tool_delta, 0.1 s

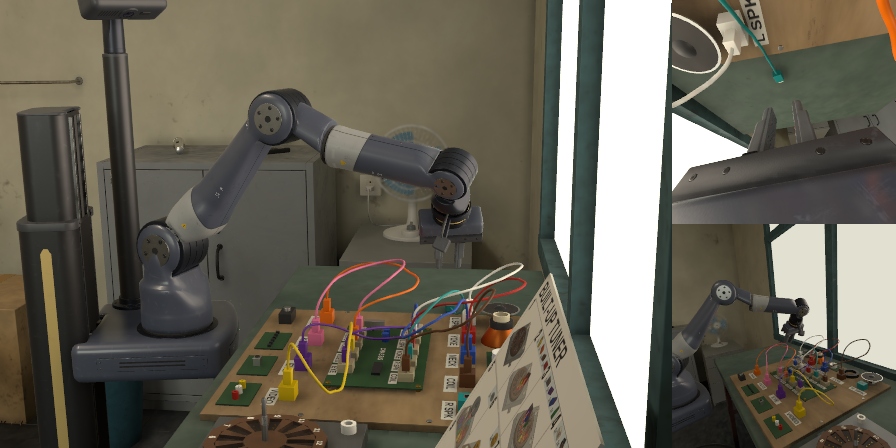R 201 422 1571, 4 83 56, -100 4 2, 24. Base. Camera 1317, 0 22 98, 100 2 0

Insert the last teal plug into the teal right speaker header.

R510495545498498504500 B500500500
